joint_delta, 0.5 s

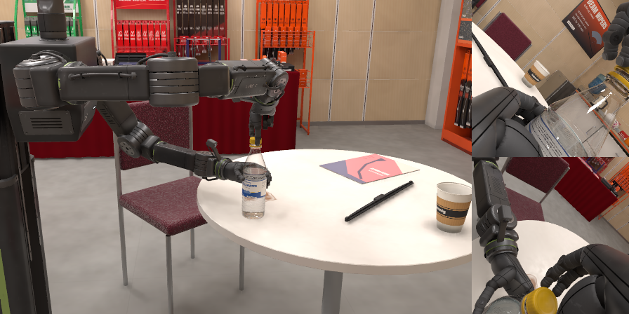R joints 96 32 -99 81 123 -58 -49, 554 -55 216, 0 0 -100, 3 100 0, 33, tips 13 17 104, 20 61 105, 3 63 105, -9 34 53, -18 34 47. L joints 24 19 -48 88 129 -1 -10, 551 -59 111, 15 -99 0, -99 -15 0, 56, tips 13 -5 104, 18 -73 105, 3 -74 105, -10 -74 102, -22 -74 92. Torso joints 675. Camera 364 -1242 552, 11 95 -31, 99 -11 1

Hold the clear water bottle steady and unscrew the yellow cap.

R518498481499520505494491t500502500i500496500m502493500r500499503l501499503 L502501498501501502502485t500469494i500518499m500509499r500505500l500501500
